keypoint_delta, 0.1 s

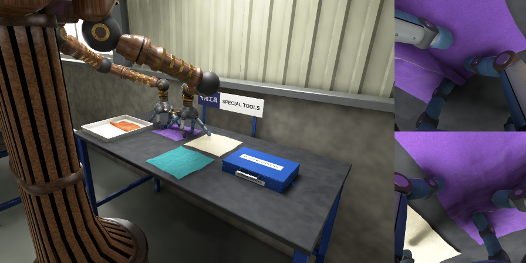R -53 560 1441, 0 100 -1, 44 1 90, 67, tips 0 -44 180, 146 0 157, 0 42 179, -146 0 157. L -216 560 1562, 0 100 0, -54 0 -84, 25, tips 0 22 178, 146 0 158, 0 -23 178, -143 0 160. Base. Camera 579, 0 36 93, 100 -1 0

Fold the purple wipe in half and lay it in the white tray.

R500503500508500515493499486t500512496i496500503m500485495r503500503 L500501500513500521486500478t500476485i492500507m500535476r507500505 B500500500
